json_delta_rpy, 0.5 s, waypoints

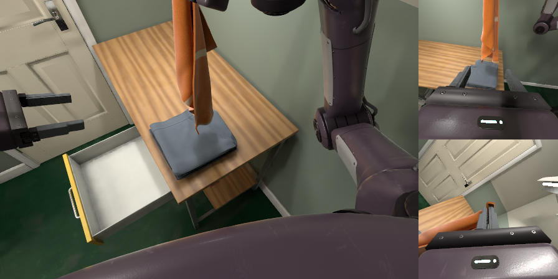R 569 -76 1451, 88 45 -12, 30 -34 89, 3. L 466 194 1246, 33 -85 -40, -93 -37 0, 80. Base. Head -14 57. Camera 123 -16 1575, 52 -14 -84, -25 -97 0

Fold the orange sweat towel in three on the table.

{"right": {"position": {"x": -8.2, "y": 9.9, "z": 1.0}, "rotation": {"roll": -18.9, "pitch": -6.6, "yaw": 5.5}, "grip": 0.02}, "left": {"position": {"x": -0.1, "y": 0.1, "z": -0.1}}, "base": {"forward": 0.0, "left": -0.1, "turn_left": 0.0}, "head": {"pan": 0.0, "tilt": -0.1}}
